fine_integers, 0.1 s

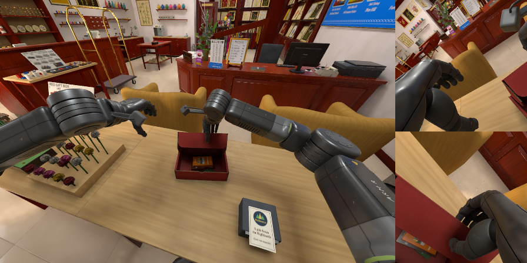R 540 -25 1004, -10 0 -100, 99 5 -10, 30, tips 15 23 124, 21 68 125, 4 68 125, -12 67 122, -27 69 109. L 468 189 1126, 37 -7 -93, -91 16 -37, 71, tips 16 -4 125, 21 -89 125, 4 -89 125, -12 -90 122, -27 -92 108. Base. Head 2 38. Camera 95 4 1401, 77 2 -64, 3 -100 0
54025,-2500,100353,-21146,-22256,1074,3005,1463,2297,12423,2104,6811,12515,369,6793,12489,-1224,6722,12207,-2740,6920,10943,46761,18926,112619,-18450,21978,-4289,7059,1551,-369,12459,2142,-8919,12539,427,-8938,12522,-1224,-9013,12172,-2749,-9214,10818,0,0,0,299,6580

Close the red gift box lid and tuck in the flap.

53218,-2535,98994,-21136,-22253,1160,1753,1556,2847,12315,2101,6584,12442,371,6689,12468,-1222,6427,12198,-2726,6586,10935,46706,18917,112630,-18454,21983,-4287,7102,1557,-375,12461,2139,-8935,12538,431,-8953,12524,-1221,-9029,12171,-2752,-9228,10816,-3,4,-3,303,6580
